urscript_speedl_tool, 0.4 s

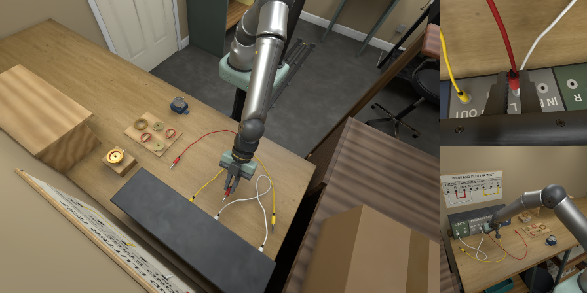R 76 655 225, -21 81 -54, 87 -10 -49, 12. Base. Camera 742, 6 86 51, 100 -6 0

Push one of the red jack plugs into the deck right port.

speedl(in_tool([-0.018, 0.204, 0.062, -0.04, 0.00, 0.18]), a=5)
rq_move(255)
set_base([0.000, 0.000, 0.000])
